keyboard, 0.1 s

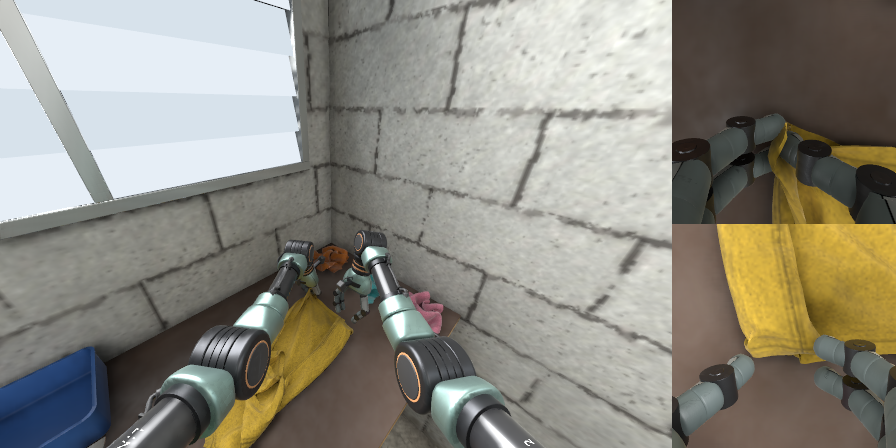R 36 558 474, -24 96 -17, -70 -5 71, 39, tips 0 -28 146, 12 28 147, -12 28 147. L -88 595 601, 7 95 32, 71 17 -68, 0, tips 0 4 142, 12 -7 145, -12 -7 144. Base. Head 0 28. Camera 621, 0 47 88, 100 0 0

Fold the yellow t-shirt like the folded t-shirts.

R> d3 f1 s3 x2 thumb 0 -1 0 index 0 1 0 middle 0 1 0 L> d3 r3 s4
